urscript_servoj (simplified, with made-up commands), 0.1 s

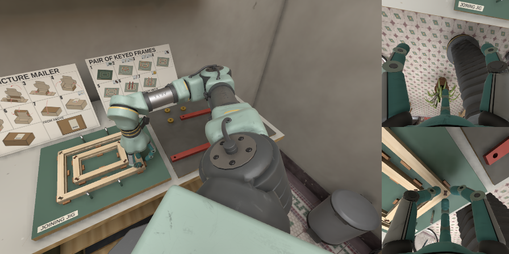R joints 61 68 -74 120 -138 105 38, 388 -356 70, 0 -2 -100, -94 35 -1, 23, tips 0 -19 146, 17 10 147, -17 10 147. L joints 108 27 -94 108 -108 109 -45, 444 86 279, 0 0 -100, 0 -100 0, 142, tips 0 82 147, 71 -41 147, -71 -41 147. Torso joints 440. Base. Head -65 44. Camera 60 -76 619, 30 -65 -70, -91 -42 0
right: servoj([1.0690, 1.1939, -1.2870, 2.0956, -2.4164, 1.8326, 0.6612])
right: rq_move(213)
right: set_thumb([0.000, -0.019, 0.146])
right: set_index([0.017, 0.010, 0.147])
right: set_middle([-0.017, 0.010, 0.147])
left: servoj([1.8926, 0.4701, -1.6350, 1.8770, -1.8859, 1.9011, -0.7841])
left: rq_move(0)
left: set_thumb([0.000, 0.082, 0.147])
left: set_index([0.071, -0.041, 0.147])
left: set_middle([-0.071, -0.041, 0.147])
set_torso([0.440])
set_base([0.000, 0.000, 0.0000])
set_head([-1.1414, 0.7717])

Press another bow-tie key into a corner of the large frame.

right: servoj([1.0472, 1.2129, -1.2758, 2.0756, -2.3919, 1.7872, 0.6391])
right: rq_move(214)
right: set_middle([-0.018, 0.010, 0.147])
left: servoj([1.8922, 0.4707, -1.6355, 1.8762, -1.8860, 1.9008, -0.7857])
set_base([0.000, 0.000, 0.0002])
